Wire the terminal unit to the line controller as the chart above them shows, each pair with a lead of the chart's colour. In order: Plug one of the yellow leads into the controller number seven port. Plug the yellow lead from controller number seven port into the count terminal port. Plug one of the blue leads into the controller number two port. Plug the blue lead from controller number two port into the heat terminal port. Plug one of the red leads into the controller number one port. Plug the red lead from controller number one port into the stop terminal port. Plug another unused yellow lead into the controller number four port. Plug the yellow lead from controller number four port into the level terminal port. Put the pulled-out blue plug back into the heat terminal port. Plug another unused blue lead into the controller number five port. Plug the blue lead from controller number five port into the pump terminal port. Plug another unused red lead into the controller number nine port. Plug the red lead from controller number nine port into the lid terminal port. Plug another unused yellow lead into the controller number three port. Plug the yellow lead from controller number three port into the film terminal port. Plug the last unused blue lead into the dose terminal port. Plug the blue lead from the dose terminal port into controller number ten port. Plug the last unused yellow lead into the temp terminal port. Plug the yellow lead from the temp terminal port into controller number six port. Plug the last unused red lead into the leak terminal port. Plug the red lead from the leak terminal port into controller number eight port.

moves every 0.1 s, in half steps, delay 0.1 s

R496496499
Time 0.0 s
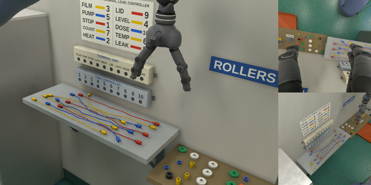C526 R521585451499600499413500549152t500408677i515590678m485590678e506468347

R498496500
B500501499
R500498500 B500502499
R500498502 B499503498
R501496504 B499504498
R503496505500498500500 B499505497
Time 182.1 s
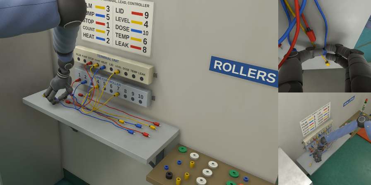C526 R398673571470593523432496427004t500486658i515510660m485514660e445532460

R490454500t500509495i500492496m500492496
R462464508e488480514
R440474511500502500500
R455460489500510498500
R490436458500520498500
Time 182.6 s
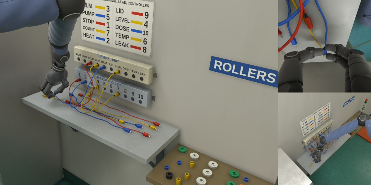C526 R390664573471593524430496428004t500486659i515511660m485514660e444526460

R511430439500530500500t500510494m500491495
R514436433498534500500e533466428
R510444433498536500500t500511493i500490495m500490495e527466433
R508444432498538500500t500513492i500489494m500489494e525466431
R509448431498538500500e523470431
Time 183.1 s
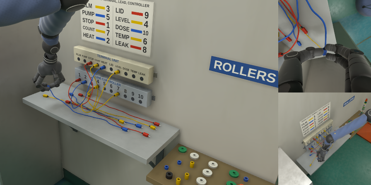C526 R393647556480593531412498452004t500486659i515510660m485514661e453515440

R512448433498536500500
R518458434498536500500
R524472437496536499500
R531492442496536499500e511490457
R538506449498538498500
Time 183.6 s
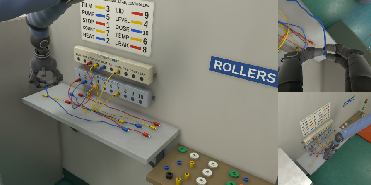C526 R399637538492593535401498485004t500486659i515510660m485514661e457509424

R546524452498538498500
R551536455496536499500
R554542464496536499500e514524476
R557540474498538498500e508520489
R554532490498538498500t500512493
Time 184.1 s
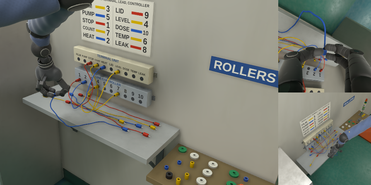C526 R413646527505594534402498520004t500486659i515511660m485514661e461514417

R553526508498538500500t500513492m500488494
R552518530498536500500
R550510542498534498500t500512493m500489495e489510547
R530502531498522498500t500511494i500490495m500490495
R508498511t500510494i500491495m500491495
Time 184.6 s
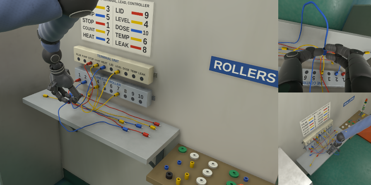C526 R428652533516595528414499552004t500486659i515510660m485514661e459517425

hold
hold
hold
hold
hold
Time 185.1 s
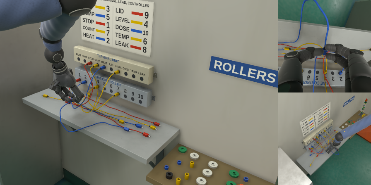C526 R429651533517594528414499552004t500486659i515510660m485514661e459517425

hold
hold
hold
hold
hold
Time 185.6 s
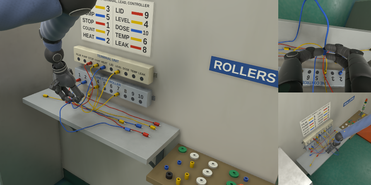C526 R429651533517594528414500552004t500486659i515510660m485514661e459517425

hold
hold
hold
hold
hold
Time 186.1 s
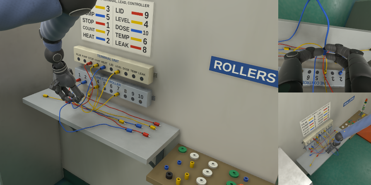C526 R429652533517594528414500552004t500486659i515510660m485514661e459517425

hold
R510498516500502500500
R525500532
R539500551500504500500e494510527
R547500562e491510535
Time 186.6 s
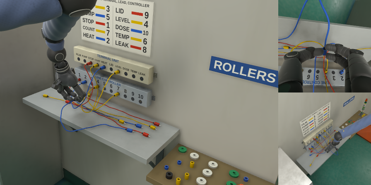C526 R434652539517595528415499553004t500486659i515510660m485514661e458518428

R552496567e491512535
R558496559t500511494i500490495m500490495e491516533
R558498556i500491495m500491495e491514531
R553502551t500512493i500490494m500490494
R539502547t500513492i500489494m500489494
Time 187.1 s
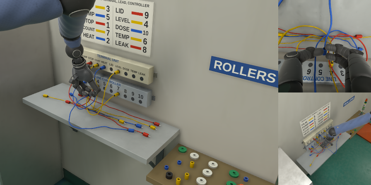C526 R448653554517595528416499554004t500486659i515510660m485514661e456520437

R525504536t500514491i500488493m500488493
R511500522t500512492i500489494m500489494
Rt500510494i500491495m500491495
hold
hold
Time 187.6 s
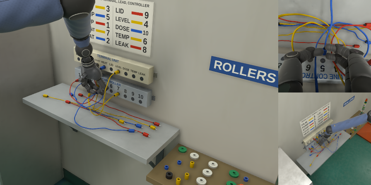C526 R453654560517594528416499554004t500486659i515510660m485514661e455522440

hold
hold
R500496502500500498500
R502494502505500497500
R503490505507500495500
R503490505507500495500
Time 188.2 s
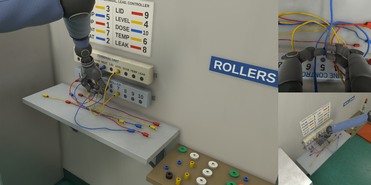C526 R454653561519593531416500554004t500486659i515510660m485514661e455522439

R503490507507500495500
R503492507507500495500
R503494507
R503498507502500498500
R503500507
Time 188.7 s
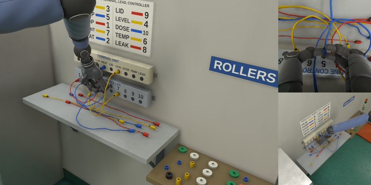C526 R456652563522591535416500554004t500486659i515510660m485514661e456523438

R503502507
R503500509
R503496509500500498500t500511494
R504494511502500498500t500512492i500489494m500489494
R506494511502500498500t500514492i500488494e497502508
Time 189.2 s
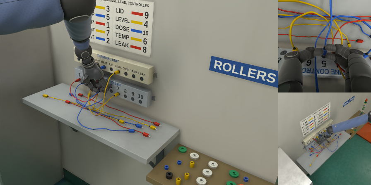C526 R457653565523590537416500553004t500486659i515510660m485514661e456524438

R508494511m500488493
R508494513500502498500
R510494516
R511494518
R513494520498500502500
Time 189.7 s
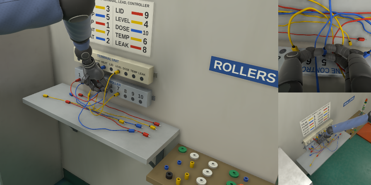C526 R458652566524589538416500554004t500486659i515511660m485514661e455524439

R498498502500500500500
R498496500
R500498500496500501500
hold
hold
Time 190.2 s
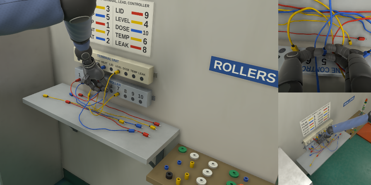C526 R458652566525589539415500553004t500486659i515510660m485514661e456524438

hold
Rt500514491
Rt500511492i500491494m500490494
R498498502500500500500t500502497i500500498m500498497
Rt500493499i500509499m500506498
Rt500490500i500512500m500509499
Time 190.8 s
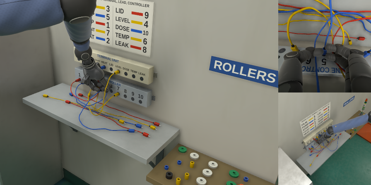C526 R458653566525588540415500553007t500484658i515512659m485515659e456524438

Rt500490501i500513502m500509501
Rt500495501i500511502m500505501
R494494499t500499500i500510502
R490490496i500509502
R480482483
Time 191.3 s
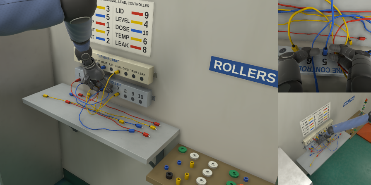C526 R458652566525588540415500553025t500476658i515525660m485523660e456524437

R469474463
R455472440i500497500e510478461
R443478422i500495499e514478450
R437484413e514482448
R437486411e512484451
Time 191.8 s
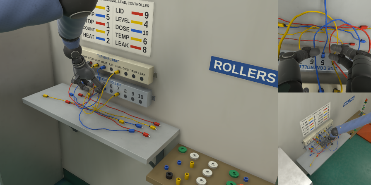C526 R446647549525589539415500553025t500476658i515524660m485523660e459518426

R437488413498504502500e509486457
R437490411495510503500i500499500e505488468
R442492414493520507500e501484482
R454494416490528511500
R479500426488532510500
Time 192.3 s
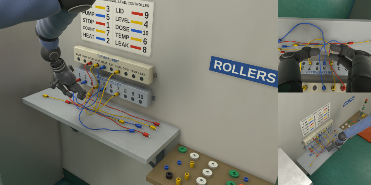C526 R431644526526591533423498564024t500476658i515523660m485523660e460513417

R510506435488534512500
R545514446490536513500
R574520455492534513500e512516459
R587524463492532513500e512518459
R594524468494532511500e512524461
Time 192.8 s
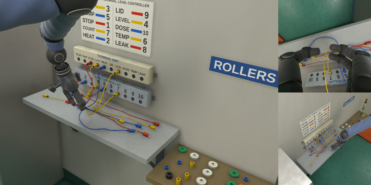C526 R445649511523596518447497585024t500476658i515523660m485523660e463515408

R596524468494532511500
R596524468496532512500
R596524468498532512500e509528467
R596524468498532510500e509532469
R596524470498530510500e513558466
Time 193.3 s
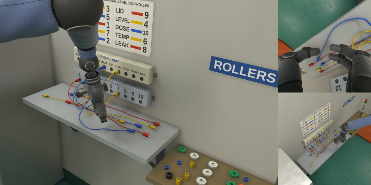C526 R472657503516598509475495597024t500476658i515523660m485523660e466523399

R595528476498526510500e512562474
R589536498499518506500
R578540522
R555534539500502498500
R532526539
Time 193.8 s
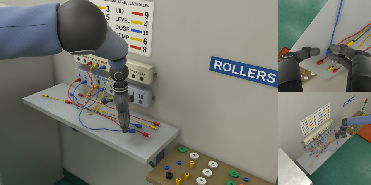C526 R494667504510599506490495599024t500476658i515523660m485523660e467535402

R512512524
R501502508
hold
hold
hold
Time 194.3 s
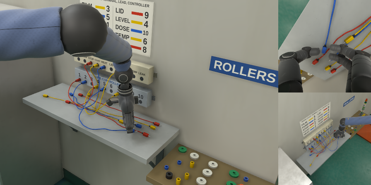C526 R496669507511599506489495599024t500476658i515523660m485523660e467536405

hold
R496496501
hold
hold
hold
R498498500500506500500t500501500i500499500m500499500
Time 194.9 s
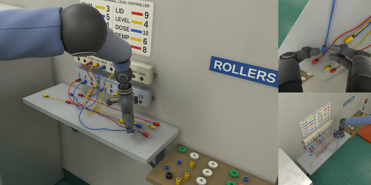C526 R496669507511599506489495599024t500476658i515523660m485523660e467536405

R500504500500510500500t500505498i500496499m500496499e499504508
R500512500500512500500t500501500i500499500m500499500
R500518500500512500500t500505498i500495498m500495498
R498518498500508500500t500500501i500499500m500499500
R496516497t500502499i500497499m500497499
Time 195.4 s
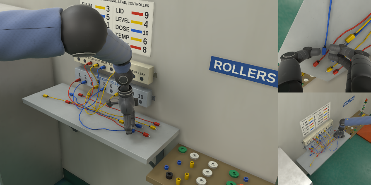C526 R497673507512599505499495600016t500480657i515519659m485519659e467538407

R496512499t500498501i500501501m500501501
R496508499t500499501
R498502502m500501501
Ri500501501
hold
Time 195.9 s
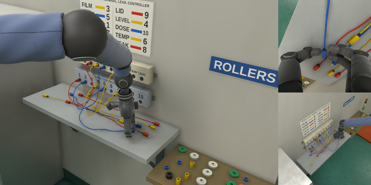C526 R496675507512599505499495600017t500479658i515519659m485519660e467540407

hold
R498498500t500505501i500496501m500495500
R498496500
R498494500m500495500
R498494498t500499500i500495500m500500501
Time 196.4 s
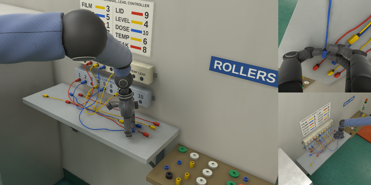C526 R497675507512599505499495600010t500483659i515515660m485516660e467540407

R498492498i500495500m500501500
Ri500495500
Ri500495500
Ri500495500
Ri500495500
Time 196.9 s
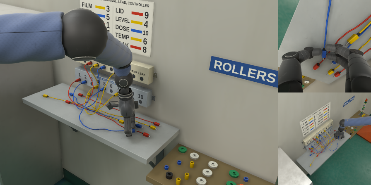C526 R497674507512599505499495600009t500481659i515508660m485517660e467540407

Ri500495500
Rt500503499i500498499m500498499
Rt500509496i500495496m500493497
Rt500514493i500491494m500490495
R498496498t500514492i500490494m500489495
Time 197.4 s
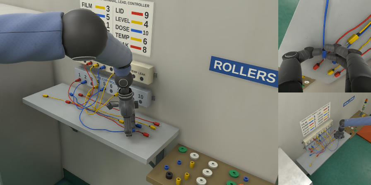C526 R497674507512599505499495600005t500483659i515507660m485515659e467540407

Rt500514492i500489494
Rm500490495
hold
Rt500514491m500490495
R496492499
R496484499
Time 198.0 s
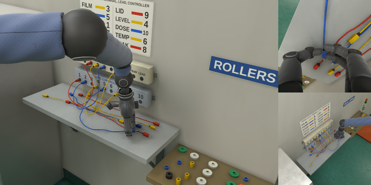C526 R497674507512599505499495600004t500483659i515507660m485514659e467539406

R498470500
R498454500
R486448486500498500500e501474482
R466452458498496500500e503470454
R451456436498492500500e504472434
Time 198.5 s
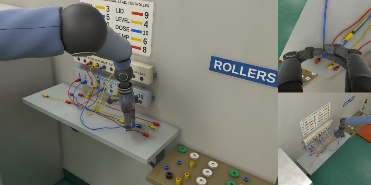C526 R495665504512599505498495600004t500483659i515507660m485514659e467533400

R445456423496486501500
R439452426494480501500
R429448438494478501500
R420446467492476501500e496470475
R412448505492474501500e493464517
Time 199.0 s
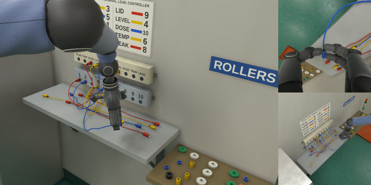C526 R479653487512599504482498598004t500483659i515507660m485514659e467525383

R411454537492476501500e494468550
R415458556492478501500e493472570
R419462566494480501500e489472583
R419464566494480501500e487476583
R419460566494480499500e485478583
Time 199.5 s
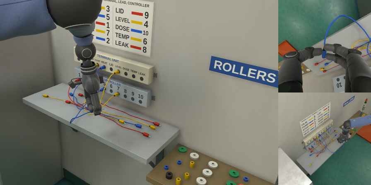C526 R455641500511599500460504592004t500483659i515507660m485514659e464516401

R419460566496480499500e481476582
R419462566496480499500e470454588
R419462566496480499500e459438593
R419460566496480499500e458450591
R419462564496480499500e461468583
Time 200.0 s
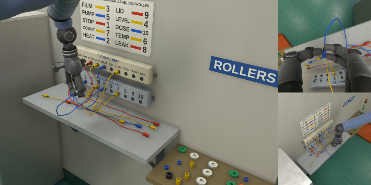C526 R433631518513599499444508582004t500483659i515506660m485514659e455503425

R421462565496480499500e461476581
R421462567496480499500e448458585
R419462566496480497500e434442587
R419460566496480497500e435452583
R430464574496480497500e441474578
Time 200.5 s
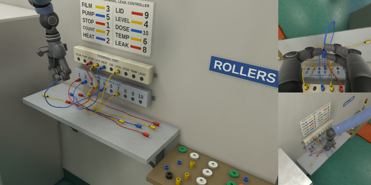C526 R415622534515599497431512571004t500483659i515506660m485514659e439490448

R450466585496478497500e443486578
R482476592496480497500e449496571
R516484596498488498500e456508564
R541494591500494500500e467520556
R555498589e472526552
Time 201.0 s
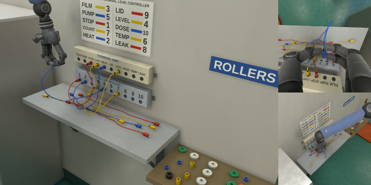C526 R410616558517598496421516559004t500483659i515506660m485514659e426489467

R556506582e474532553
R550520570
R538528556
R528532541
R516522525
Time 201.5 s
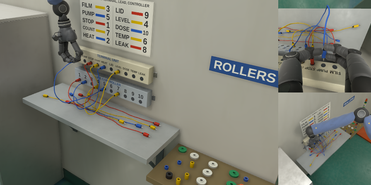C526 R423622578516599496420515559004t500483659i515506660m485514659e420498479

R505510509
hold
hold
hold
R498498502500500498500
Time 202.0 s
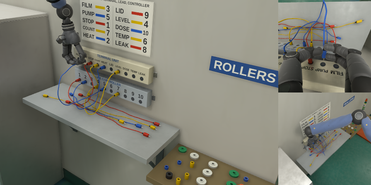C526 R424623580517599497420515559004t500483659i515506660m485514659e420499479

hold
R501496504
R505494507500502500500
R505494507
R505496507
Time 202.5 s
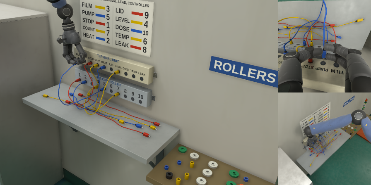C526 R425623581517598497421516559004t500483659i515506660m485514659e419499480

R505496507498502500500
R503498507
R501500508500500500500
R503502509
R503502507
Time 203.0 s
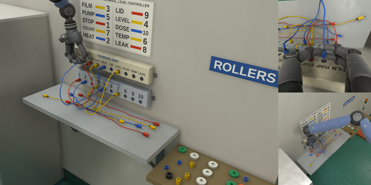C526 R427623583517599496421516560004t500483659i515506660m485514659e417501482

R503498507
R503496509
R504496511
R506496511
R506496511
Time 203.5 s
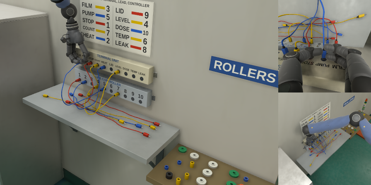C526 R429624585517599496421516560004t500483659i515506660m485514659e416502484

R508496513
R510496516
R509498518
R498498500
R498498500
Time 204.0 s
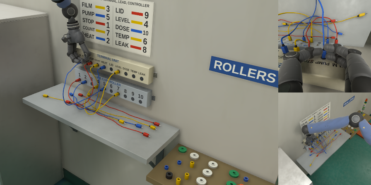C526 R429623586517598497421516559004t500483659i515506660m485514659e416503484

hold
hold
hold
hold
hold
R496498499500500500500
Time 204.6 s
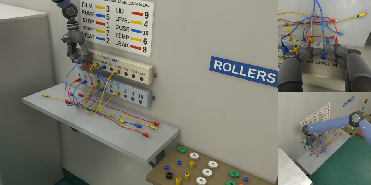C526 R429623586517598497421516559004t500483659i515506660m485514659e416502484

hold
hold
hold
R496496499500500500500
hold
